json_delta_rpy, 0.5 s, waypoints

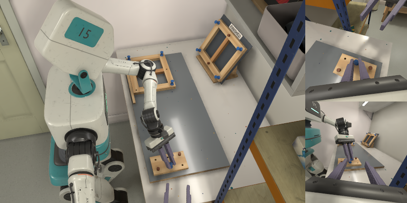R 389 -323 128, 25 95 -21, 97 -25 0, 70. L 393 -179 60, 28 -46 -84, -85 -52 0, 18. Base. Camera 213 -773 1230, 10 63 -77, 99 -16 0

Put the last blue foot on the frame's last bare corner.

{"right": {"position": {"x": 0.2, "y": 0.2, "z": -0.1}}, "left": {"position": {"x": -2.7, "y": 32.0, "z": 51.8}, "rotation": {"roll": -0.1, "pitch": -0.1, "yaw": -0.5}, "grip": 0.00}, "base": {"forward": 0.1, "left": 0.0, "turn_left": 0.0}}
